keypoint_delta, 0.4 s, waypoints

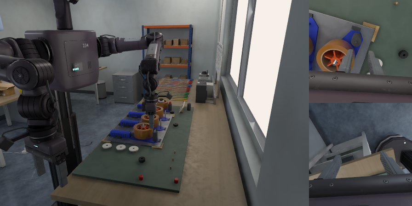R -288 372 471, 0 100 0, -88 0 48, 84. L -18 428 927, 0 100 0, -5 0 -100, 32. Base. Camera 551, 0 32 95, 100 1 0

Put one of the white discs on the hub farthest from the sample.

R500501499 L429516447519500475483500528 B500500500
